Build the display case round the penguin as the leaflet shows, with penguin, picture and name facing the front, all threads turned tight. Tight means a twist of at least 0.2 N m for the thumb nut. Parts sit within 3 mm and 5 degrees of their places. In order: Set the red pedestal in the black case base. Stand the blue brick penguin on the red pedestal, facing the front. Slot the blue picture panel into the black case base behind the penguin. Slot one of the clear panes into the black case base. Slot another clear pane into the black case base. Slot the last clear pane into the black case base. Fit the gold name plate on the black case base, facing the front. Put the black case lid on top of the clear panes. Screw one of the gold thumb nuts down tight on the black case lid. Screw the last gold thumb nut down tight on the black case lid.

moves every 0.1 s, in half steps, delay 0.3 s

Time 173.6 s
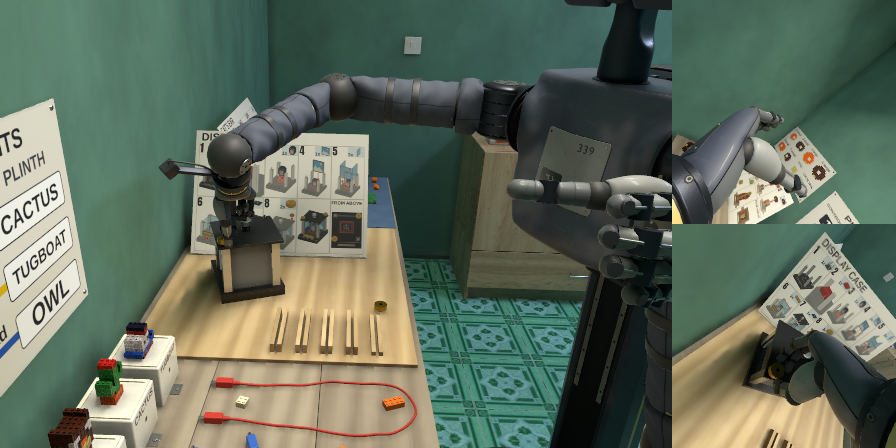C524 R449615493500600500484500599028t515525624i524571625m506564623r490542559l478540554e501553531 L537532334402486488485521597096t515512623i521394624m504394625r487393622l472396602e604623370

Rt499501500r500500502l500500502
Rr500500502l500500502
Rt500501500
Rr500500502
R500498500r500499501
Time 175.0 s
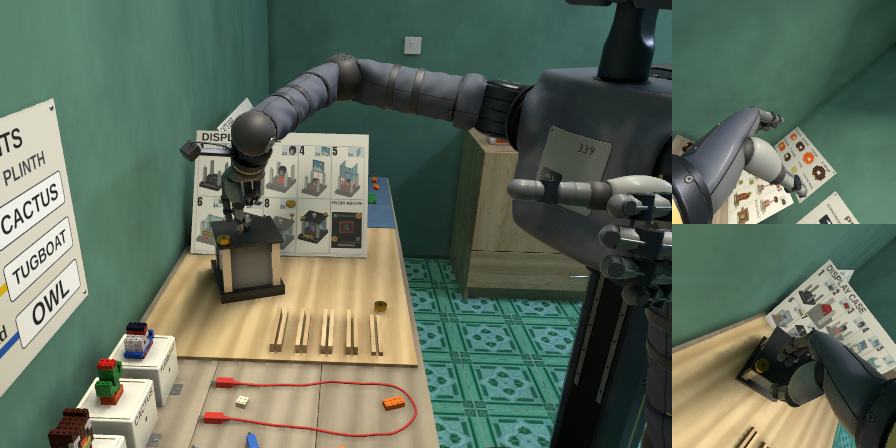C524 R456606493500600500453500588037t515521625i524573625m506572625r490540566l478539559e504543541 L538532334402485488485521597096t515512623i521394624m504394625r487393622l472396602e604623370

R546512497499436498500
R546512497499438498500
R544512497500438500500
R544512497500438500500
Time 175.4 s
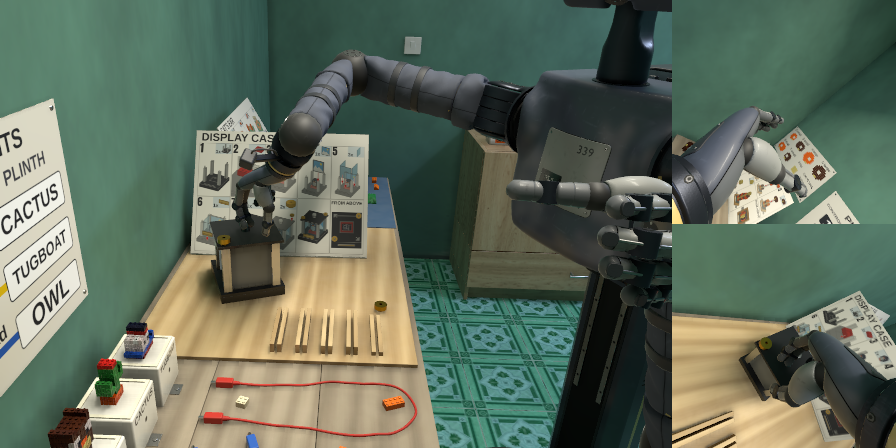C524 R466608492500600500417500556037t515521625i524573625m506572625r490540566l478539559e510544553 L537532334402486488485521597096t515512623i521394624m504394625r487393622l472396602e604623369

R545512496500436500500
R545514496498436501500
R545514498497438499500
R545514498499438498500
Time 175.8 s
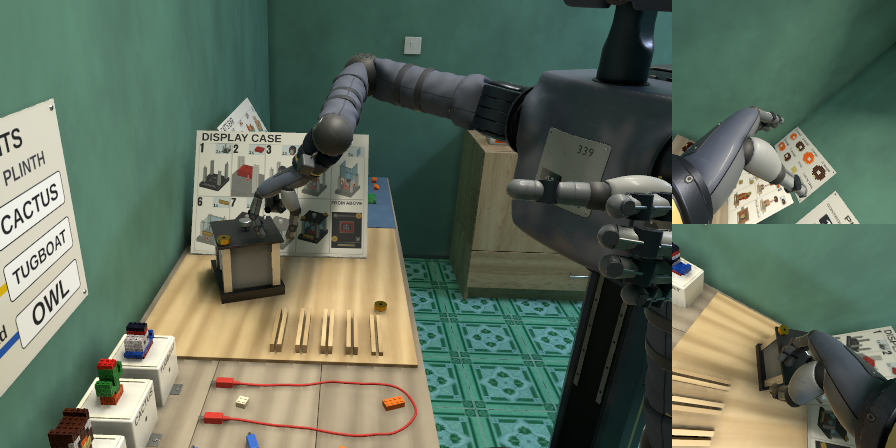C524 R475611491500600501401500513037t515521625i524573625m506572625r490540566l478539559e518547566 L537532334402486488485521597096t515512623i521394624m504394625r487393622l472396602e604623369

R544514497500436500500
R545514496500436500500
R544516497500436500500
R544518497499438498500e538506527
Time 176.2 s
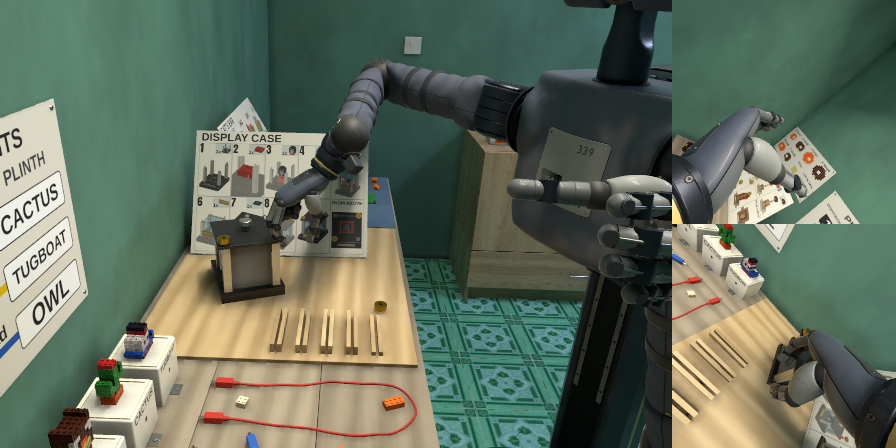C524 R485614490500600500406500466037t515521625i524573625m506572625r490540566l478539559e528551576 L537532334402486488485521597096t515512623i521394624m504394625r487393622l472396602e604623369

R545520498499438498500e532504521
R544522497500436500500e527506515
R544526497500436500500e515508510
R544528497499436498500e507504505
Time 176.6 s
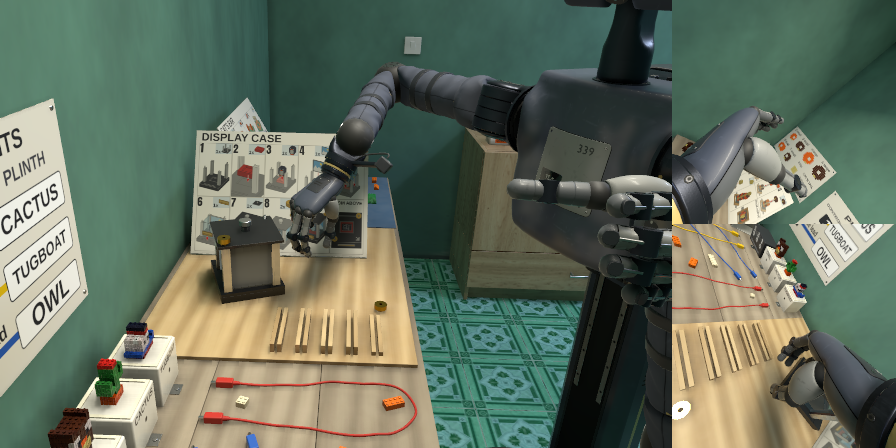C524 R495618489500600500432500427037t515521625i524573625m506572625r490540566l478539559e536553582 L537532334402486488485522597096t515512623i521394624m504394625r487393622l472396602e604622370

R544530497499436498500e498502501
R544532497500436500500e487502493
R545534496500436500500e480500488
R545536496500436500500e472500483
